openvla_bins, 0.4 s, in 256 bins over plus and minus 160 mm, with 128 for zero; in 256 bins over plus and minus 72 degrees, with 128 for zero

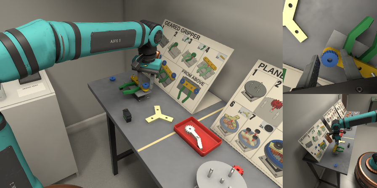R 19 -40 845, -3 80 61, -95 -21 23, 40. Camera 568, 3 -79 -61

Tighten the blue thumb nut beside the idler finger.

128 128 128 130 62 77 92
